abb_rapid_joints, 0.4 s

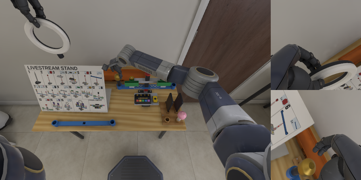R joints -2 71 -80 54 54 -52 25, 611 112 254, 1 -1 -100, 82 58 0, 63, tips 14 8 124, 24 85 126, 7 86 126, -10 40 66, -21 39 60. L joints 55 98 -52 71 74 -92 14, 577 363 577, 0 0 -100, -100 -1 0, 16, tips 15 -30 125, 24 -60 126, 6 -61 125, -10 -43 56, -22 -42 51. Torso joints 713. Base. Head 0 55. Camera 107 2 803, 57 0 -82, 0 -100 0
T_ROB_R: MoveAbsJ [-1.8,71.1,-80.0,53.9,53.7,-52.3,24.8], vmax, fine, tool0;
T_ROB_R: g_MoveTo 62.6;
T_ROB_R: Set_thumb [14.5,7.9,124.2];
T_ROB_R: Set_index [24.1,85.4,125.5];
T_ROB_R: Set_middle [6.6,85.6,125.6];
T_ROB_R: Set_ring [-9.7,39.9,66.0];
T_ROB_R: Set_little [-21.4,38.6,59.8];
T_ROB_L: MoveAbsJ [54.9,97.5,-52.4,71.3,74.2,-92.1,13.8], vmax, fine, tool0;
T_ROB_L: g_MoveTo 16.2;
T_ROB_L: Set_thumb [15.3,-29.6,124.7];
T_ROB_L: Set_index [23.8,-60.5,125.6];
T_ROB_L: Set_middle [6.4,-61.1,125.0];
T_ROB_L: Set_ring [-9.9,-43.3,55.6];
T_ROB_L: Set_little [-21.9,-42.2,51.0];
Set_torso [713.4];
Set_base [0.0,0.0,0.0];
Set_head [-0.1,55.2];

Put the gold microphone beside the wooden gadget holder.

T_ROB_R: MoveAbsJ [-1.7,70.3,-80.1,53.6,53.2,-51.5,24.8], vmax, fine, tool0;
T_ROB_R: g_MoveTo 54.1;
T_ROB_R: Set_thumb [15.5,12.9,124.2];
T_ROB_R: Set_index [24.1,80.9,125.5];
T_ROB_R: Set_middle [6.6,81.1,125.6];
T_ROB_R: Set_ring [-9.7,39.9,65.9];
T_ROB_R: Set_little [-21.2,38.6,59.9];
T_ROB_L: MoveAbsJ [54.9,97.6,-52.4,71.3,74.2,-92.1,13.8], vmax, fine, tool0;
T_ROB_L: g_MoveTo 1.2;
T_ROB_L: Set_thumb [19.1,-58.4,113.8];
T_ROB_L: Set_index [20.4,-41.4,117.6];
T_ROB_L: Set_middle [5.2,-51.4,120.8];
T_ROB_L: Set_ring [-10.0,-42.7,55.8];
T_ROB_L: Set_little [-21.4,-41.7,51.3];
Set_base [0.1,0.0,0.0];
